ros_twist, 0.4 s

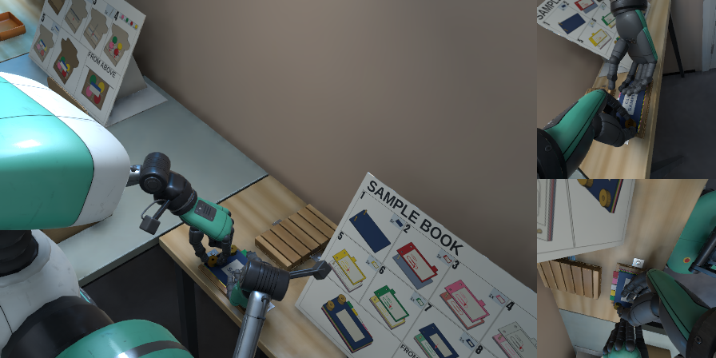R 478 55 63, 48 84 -27, -13 -24 -96, 17, tips 15 31 125, 21 63 125, 4 63 125, -12 63 121, -28 65 110. L 446 131 39, 1 1 -100, -60 80 0, 6, tips 16 -32 125, 15 -61 126, 6 -44 65, -10 -41 57, -21 -40 52. Base. Camera -54 -510 1000, 52 52 -68, 73 -68 4

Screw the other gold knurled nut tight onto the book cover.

right_twist: {linear: {x: 0.000, y: 0.000, z: 0.000}, angular: {x: 0.00, y: 0.00, z: 0.00}}
right_gripper: {position: 0.018}
right_thumb: {thumb_x: 0.000, thumb_y: 0.000, thumb_z: 0.000}
right_index: {index_x: 0.000, index_y: 0.000, index_z: 0.000}
right_middle: {middle_x: 0.000, middle_y: 0.000, middle_z: 0.000}
right_ring: {ring_x: 0.000, ring_y: 0.000, ring_z: 0.000}
right_little: {little_x: 0.000, little_y: 0.000, little_z: 0.000}
left_twist: {linear: {x: -0.001, y: -0.001, z: -0.001}, angular: {x: 0.00, y: 0.01, z: 1.07}}
left_gripper: {position: 0.009}
left_thumb: {thumb_x: -0.001, thumb_y: 0.030, thumb_z: 0.007}
left_index: {index_x: -0.006, index_y: -0.037, index_z: 0.010}
left_middle: {middle_x: 0.000, middle_y: 0.000, middle_z: 0.004}
left_ring: {ring_x: 0.000, ring_y: 0.001, ring_z: 0.004}
left_little: {little_x: -0.001, little_y: 0.000, little_z: 0.003}
cmd_vel: {linear: {x: 0.000, y: 0.000}, angular: {z: 0.000}}
